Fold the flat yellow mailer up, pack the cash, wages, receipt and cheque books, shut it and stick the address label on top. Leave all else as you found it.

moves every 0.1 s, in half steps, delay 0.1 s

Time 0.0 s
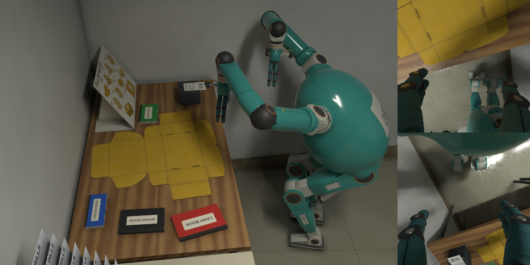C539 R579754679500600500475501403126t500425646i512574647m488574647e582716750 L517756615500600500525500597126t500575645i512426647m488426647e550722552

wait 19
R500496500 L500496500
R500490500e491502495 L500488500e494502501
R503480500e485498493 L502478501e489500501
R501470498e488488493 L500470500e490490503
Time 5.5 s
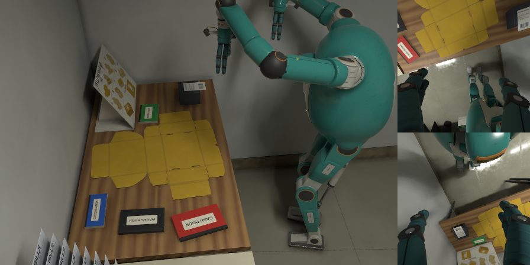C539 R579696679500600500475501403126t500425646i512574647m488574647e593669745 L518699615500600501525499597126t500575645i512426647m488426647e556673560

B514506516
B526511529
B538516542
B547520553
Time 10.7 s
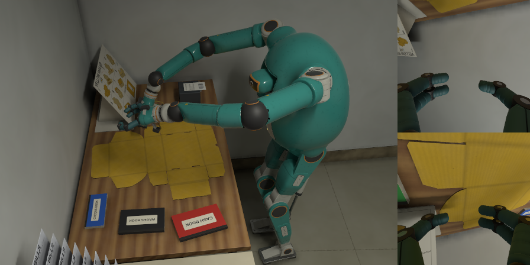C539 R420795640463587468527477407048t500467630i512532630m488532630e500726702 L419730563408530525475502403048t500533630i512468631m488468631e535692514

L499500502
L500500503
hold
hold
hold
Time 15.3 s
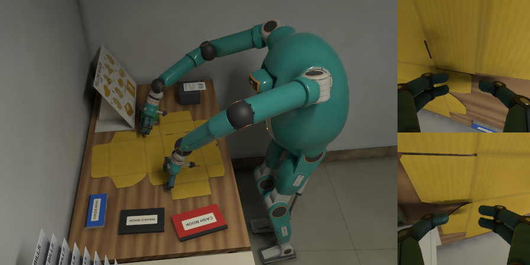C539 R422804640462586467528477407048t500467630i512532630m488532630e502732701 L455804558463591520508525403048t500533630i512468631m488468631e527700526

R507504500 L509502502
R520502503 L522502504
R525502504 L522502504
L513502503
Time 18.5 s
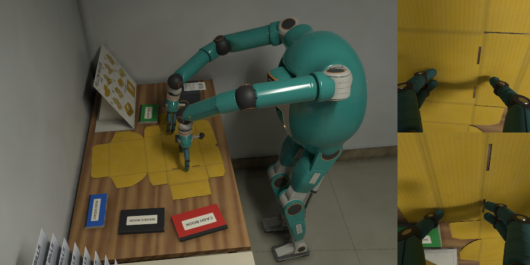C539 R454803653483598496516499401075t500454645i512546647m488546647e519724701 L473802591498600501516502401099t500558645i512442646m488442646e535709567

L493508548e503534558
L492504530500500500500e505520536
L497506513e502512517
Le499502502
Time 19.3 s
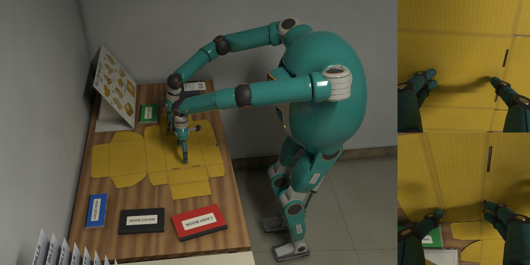C539 R454803653483599497517500401076t500453645i512546647m488546647e518724701 L471803600500600500517500401100t500559645i512442646m488442646e535715576

L498500499
hold
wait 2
R500502500 L500502500
R498506499 L500506500
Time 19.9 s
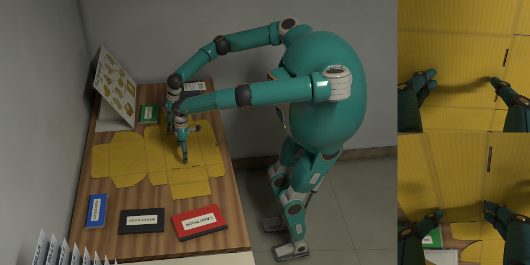C539 R454803653483599497517500401076t500453645i512546647m488546647e518725701 L471803600500600500517500401100t500559645i512442646m488442646e535715576

R498508499 L500508500
R498508499 L500510500
R499508502 L500510500
R499510502 L500510500
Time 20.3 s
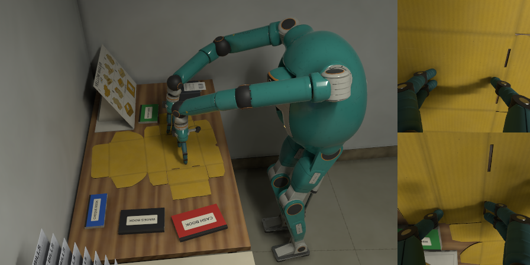C539 R454804652483599497517500401076t500453645i512546647m488546647e518726700 L471805600500600500517500401100t500559645i512442646m488442646e536717577

R497508500 L500508500
R498510499 L500510500
hold
R499508502
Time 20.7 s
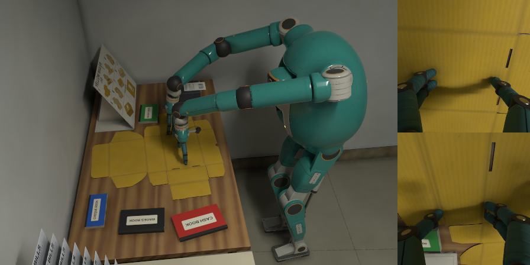C539 R454805652483598497517499401076t500453645i512545646m488546647e519726699 L471805600500600501517501401100t500559645i512442646m488442646e536718578

Ri500501500
Lm500500501
hold
R506506502 L507508500
R518508503 L520506503
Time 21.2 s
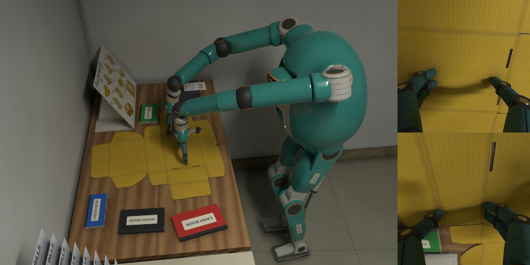C539 R454806652483599496517499401076t500453645i512546646m488546647e519726700 L471805600500600501517501401100t500559645i512442646m488442646e536717577

R531508506i500500501 L535506504
R541510509 L544506506
R545512510i500501502 L548506507
R547512508 L546506505
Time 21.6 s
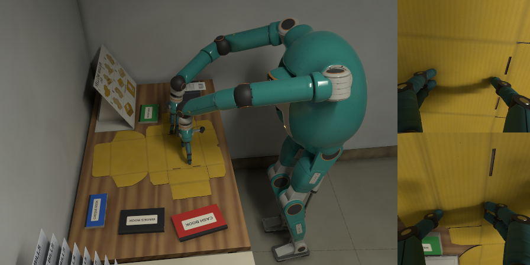C539 R459806653483598496516499401076t500453645i512546646m488546647e520726705 L476805601499600501517501401101t500560645i512442646m488440646e535710571

R547514511 L545506504498500499500m500503501
R547516511 L546506505
R547518511t500499500 L544506506m500503501
R544518511i500499501 L539506505
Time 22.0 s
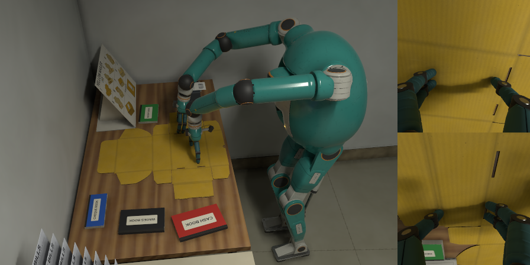C539 R468806654482598495516498401076t500454645i512548647m488546647e522726714 L487805603499600501517501401101t500559645i512442646m488440647e534702565

R534518511 L530506503m500504500
Ri500498501
R511518506
Rt500498501i500497501 Lm500504501
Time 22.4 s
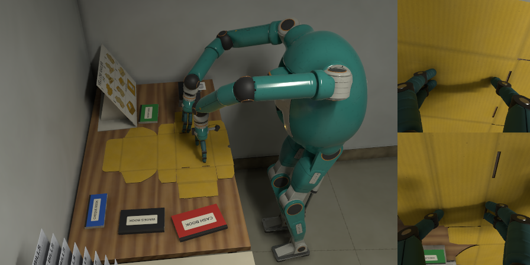C539 R473806655482598495516498401076t500454645i512548647m488546647e523726717 L491805604499600501517501401101t500560645i512442646m488441646e534700564

hold
Rt500497500i500497500 L501508498
Rt500497500i500497500 L501510498
Ri500496500 L501512498m500505501
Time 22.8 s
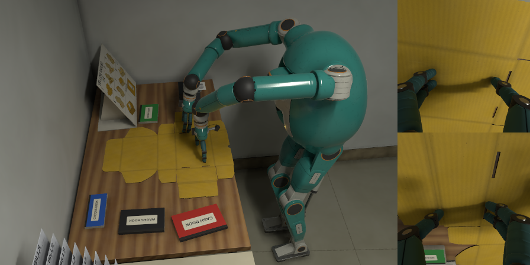C539 R473806655482598495516498401076t500453646i512547646m488546647e523726716 L491805604499600501517501401101t500560645i512442646m488441646e534700564

L502514497
R511520509 L507514498i500500501
R517522508 L512514497
R524522508i500496501 L520516497t500498501
R527522511i500496501 L526516499
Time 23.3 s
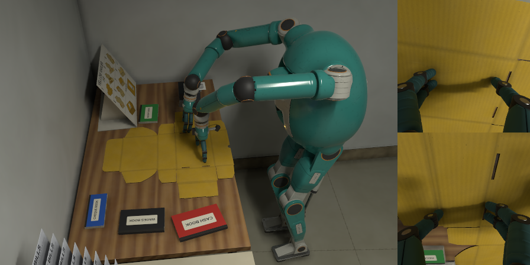C539 R474806655482598495516498401076t500453645i512546646m488546647e523726717 L492805604499600501517501401101t500560645i512441647m488442646e534699564

R527522511 L526516499
R525524509 L524516498i500502501m500504502
R522524507 L520516497
R517524508t500498500 L515516497
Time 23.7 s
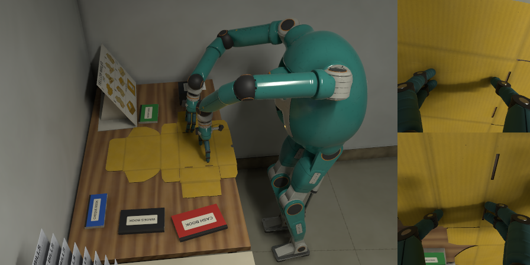C539 R477806655482598495516498401077t500452645i512546646m488546647e524726719 L496805604499600501517501401101t500559646i512441647m488442647e535697563

Ri500497502 Li500501500m500503501
Lt500494500i500504500m500505500
Rt500499500 Lt500489501i500508501m500509501
R511514509i500497500m500492491 L507508498t500485501i500511501m500512501
R511496509i500499500m500488486 L507494498t500487501i500510501m500511501
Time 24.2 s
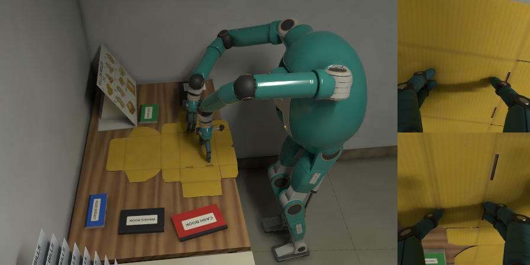C539 R478806655482598495516497401076t500452645i512545646m488546647e524726720 L496805604499600501517501401098t500557646i512441647m488442647e534697563

R491482511500500500500t500501500m500490489 L486486495498506499500t500494501i500506501m500507501
R457472513492502501500t500507500i500495500m500501506 L459484491498512499500t500502500i500501500m500501500
R436476514483504499500t500510500i500492499m500502508 L452494491500514500500t500512499i500492499m500492499
R432490516480506497500t500510500i500492498m500500505 L466512494500510500500
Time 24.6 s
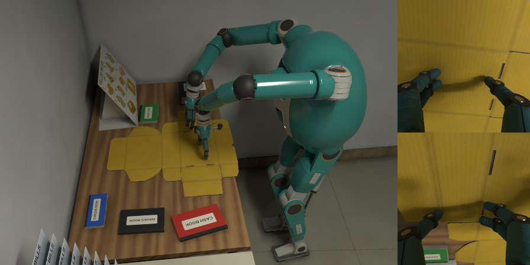C539 R475802657483598493515495401069t500454645i512544646m488535637e524724721 L493802603499600500512500401081t500548647i512449648m488450648e534697562

R456500511487504497500t500502495i500497493m500498493 L484514498i500494499
Rt500503490i500494485m500499493
Rt500505485i500498491m500499493
R500500500t500503492i500498493m500497493 L500500500m500499500
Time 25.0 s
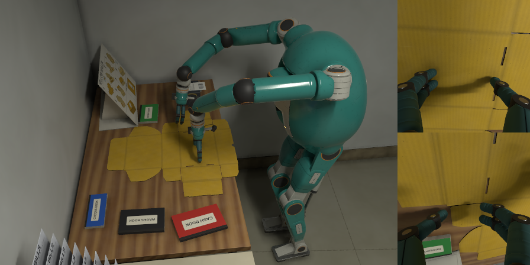C539 R465800659484597483513485402054t500463639i512533636m488535637e524724721 L488803602499600500508500400099t500558646i512442647m488443647e534701563

Rt500500498i500499497
R500502500t500498501 L500502500
R499506502498500499500t500500499i500499498
R484510505494502498500t500504497i500498499m500498499 L501508498
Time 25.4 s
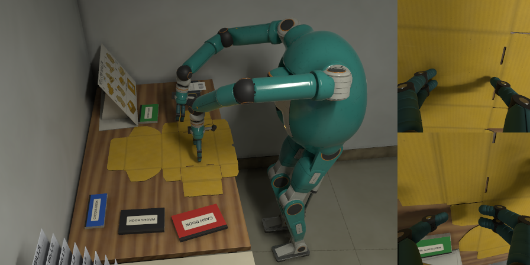C539 R465800659484597483513485402050t500465633i512532631m488532631e524724721 L488803602499600500508500400099t500559646i512442647m488442647e534701563

R468514508490504497500t500511498i500492497m500492498 L501510498501502498500
R475512506491502498500t500500499i500501500m500501500 L502510501
Rt500498499
Ri500504501
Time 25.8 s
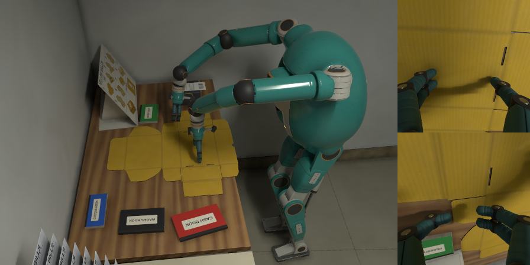C539 R460801660484596478511479403042t500470631i512529630m488529630e524726719 L488804602500600500507500400099t500559646i512442647m488442647e534702563

Rt500498499
hold
hold
R500504500
R502506501 L503504500
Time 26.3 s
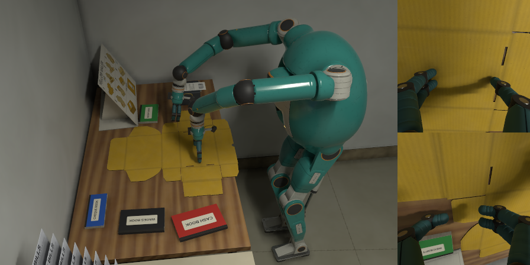C539 R460801660484596478511480403048t500467630i512532630m488532630e524726719 L488804602500600500507500400099t500559646i512442647m488442647e534702563

hold
hold
hold
L500504500
L500510500
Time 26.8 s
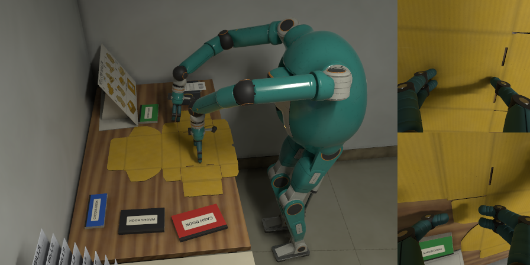C539 R460802660484596478511480403048t500467630i512532630m488532630e525726720 L488805602500600500507500400099t500559646i512442647m488442647e534702563

L500514500
L500516500
L500522500
L500526500
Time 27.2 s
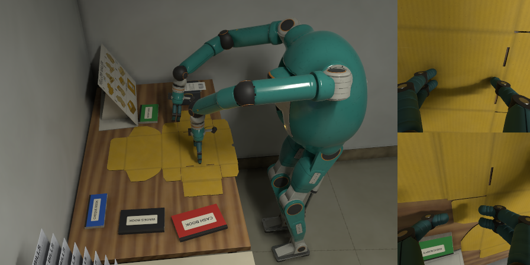C539 R460802660484596478511480403048t500467630i512532630m488532630e525726719 L488805602499600501507501400099t500559645i512443646m488443646e535704563

L501528498
R496502499 Lm500498500
Li500498501
Lm500497501
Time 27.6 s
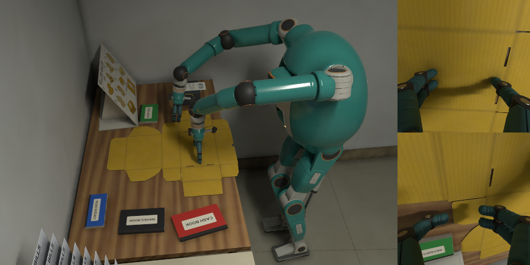C539 R461802660484596478511480403048t500467630i512532630m488532630e525727719 L488806602499600501507501400099t500560645i512443646m488444646e535704563

hold
R494506501 L501530498m500497501
R492522501 Lt500499501i500497500
R492534501 Lm500496500
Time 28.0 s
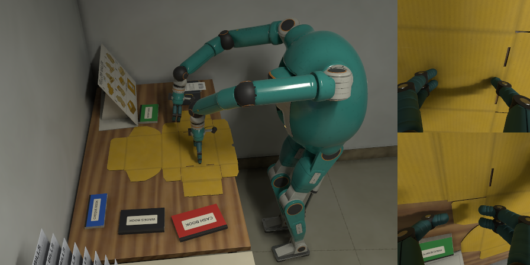C539 R461802660484596478511480403048t500467630i512532630m488532630e525727719 L488805602499600501507501400099t500560645i512443647m488443647e535704563

R493530500 Lt500498501
R494520501500500500500
R496512499 Lt500498501m500495500
R496506499
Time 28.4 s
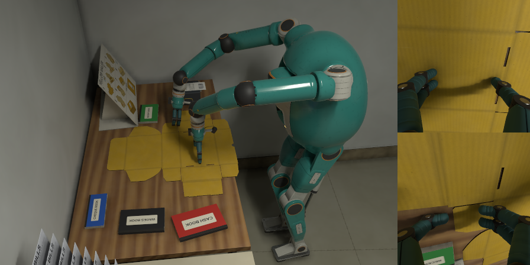C539 R460809660485596478511480403048t500467630i512532630m488532630e525730717 L488805602499600501507501400099t500560645i512443647m488443647e535704563

R496504499 Li500496500
R496504495
R497504488 Lt500498501m500495500
R498504483 L500530500
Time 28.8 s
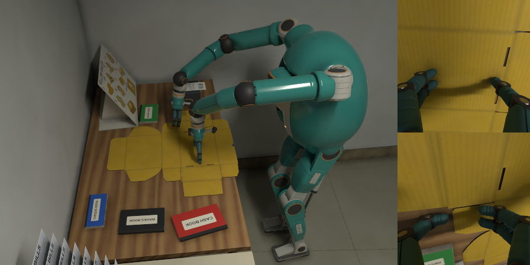C539 R460809660484596478511480403048t500467629i512532630m488532630e525731717 L488805602499600501507501400099t500559645i512443647m488443646e535704563

R497504485
R497504488 Lm500495500
Lm500494500
Li500496500
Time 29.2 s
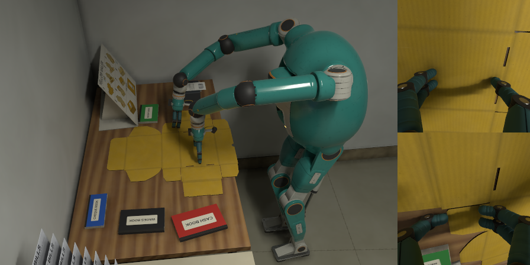C539 R460809658484596479511480403049t500465629i512532630m488532630e524731715 L488805602499600501507501400100t500559646i512442647m488442647e535704563

Rt500502500
Rt500502501
hold
Rt500503501
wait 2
R497502490
R497498490t500503500
R497488490493498500500
R497478490488498499500t500504499
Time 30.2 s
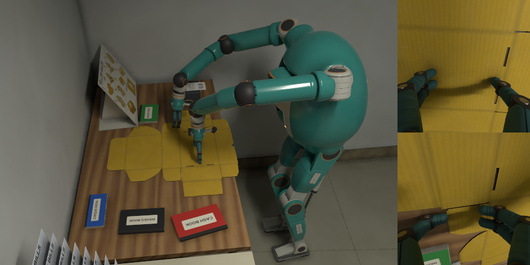C539 R460808657485596479511480403050t500465631i512532630m488532630e524731716 L488805602499600501508501400100t500559646i512442647m488442647e534704563

R497472490484496498500
R497468488481496498500t500506499
R498466483484498498500
R498460476488498499500
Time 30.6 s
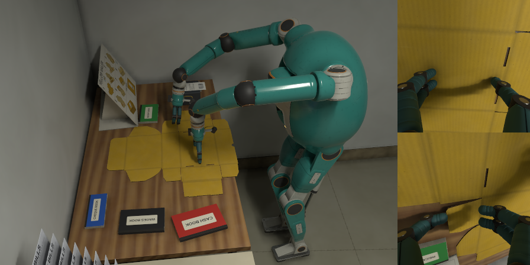C539 R461802657486594468512470405050t500465631i512532630m488532630e526729720 L488805602499600501508501400101t500559646i512441647m488441647e534704563

R500456460t500506499
R501456446t500506499 L501532498
R503464434t500506500 Li500498500
R504478430497498498500t500504501
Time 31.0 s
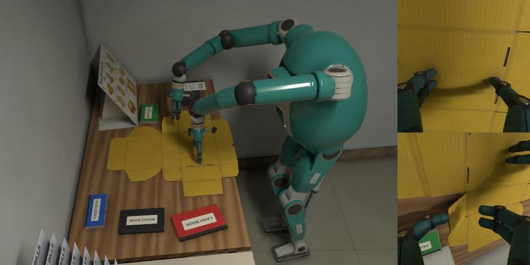C539 R461793651486593466513467406047t500467629i512532630m488532630e524726719 L488805602499600501508501400101t500559646i512441647m488441647e535704563

R504494430492498497500 Lm500496500
R502508431488498499500t500499502
R503526437487498497500t500496503e494520468
R503540444487498497500t500495503e499526469 Lt500499501i500499500m500497500
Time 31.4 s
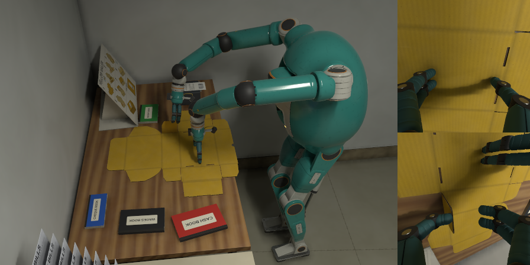C539 R462790635487591460514462409043t500472629i512532630m488532630e521728709 L488805602499600501508501400101t500559646i512441647m488441646e534704563

R499548452487498500500t500496501
R499554462487498500500t500497501
R499554474 Li500499500
R497544485t500498500
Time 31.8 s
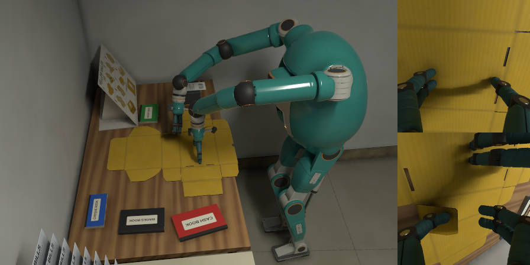C539 R463800625489587452515454413047t500468631i512532630m488532630e522735703 L488805602499600501508501400101t500559646i512441646m488441646e534704563

R498526493t500498500 Li500499500
R497512498t500498500 Li500499500m500497500
Li500499500
R497508500 Li500501500
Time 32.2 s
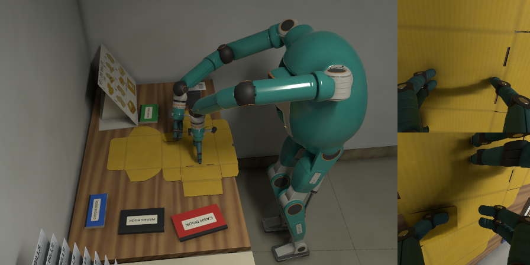C539 R463804623488587452515454413048t500467631i512532630m488532630e523736701 L488805602499600501508501400101t500559646i512441646m488441646e534704563

R497506500 Lm500498500
R496492505
R494476511 L501532498t500498500m500498501
R490456530506502499500
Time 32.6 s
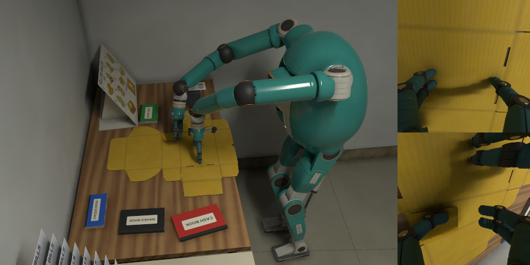C539 R463801625488587452515454413049t500466631i512532630m488532630e522735703 L488805602499600500508501400101t500560646i512442646m488442646e534704563

R491450551513502500500 Li500500501
R499456567513502500500t500501499
R511462571513504500500e508460565
R538454559506512499500e518458579
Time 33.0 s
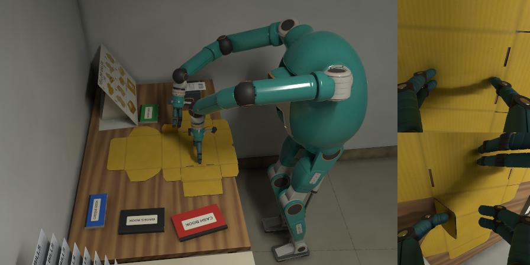C539 R464791638487591461513463408048t500466631i512532630m488532630e522727714 L488805602499600501508501400101t500560645i512442646m488442646e534704563

R564446542500522497500t500500499e528468585
R580470524495542496500t500500499e537494576 Lt500497501
R583500511491560495500
R582518502489568494500 Li500501501
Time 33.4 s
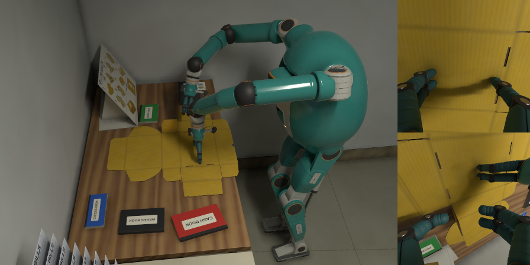C539 R478783644478590464491461408048t500467630i512532630m488532630e528723727 L488805602499600501508501400101t500560645i512442647m488442647e535704563

R581520499489570494500
R584522499489572494500 Lt500497502
R586520500489576494500
R588520500488580493500 Li500501500
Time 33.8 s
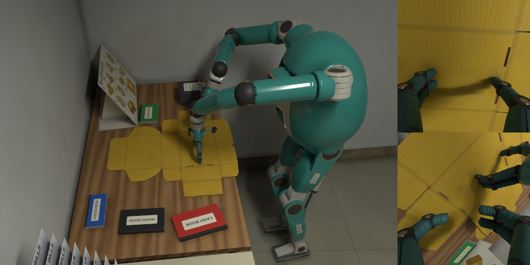C539 R499787645461589474441455433048t500467629i512532630m488532630e535734733 L488805602499600501508501400101t500560646i512442647m488442647e535704563

R588520500488580496500 Lt500496501
R586524500489576494500
R581528497491570495500
R565540494494554495500
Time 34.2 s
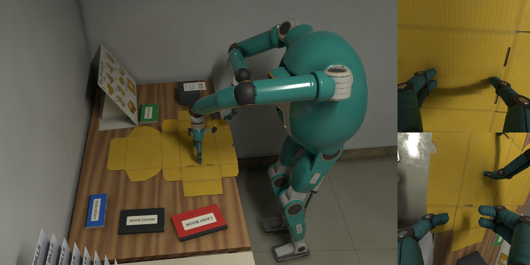C539 R518792645453588491414453480048t500467629i512532630m488532630e541752724 L488805602499600501508501400101t500560646i512442647m488442647e534704563

R546552493497532498500
R527554491
R516546492501504498500
R506530495
